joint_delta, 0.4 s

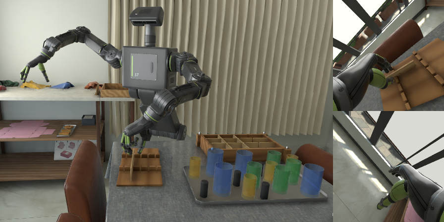R joints 31 120 -37 119 78 -55 63, 356 -525 1006, 0 0 -100, 78 -63 0, 96, tips 15 -12 123, 21 106 124, 4 106 125, -13 107 122, -28 104 102. L joints 73 33 -73 48 106 -65 -60, 625 229 837, -1 0 -100, -43 90 1, 18, tips 15 -30 124, 23 -63 125, 6 -63 125, -10 -40 66, -22 -39 59. Torso joints 374. Base. Camera 1454 669 1219, -91 -35 -24, -37 93 4

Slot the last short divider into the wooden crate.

R500500500500501500500500t500500500 L502477501470496503489499t500500500i500501500m499500500r500500500l500500500 B500500500
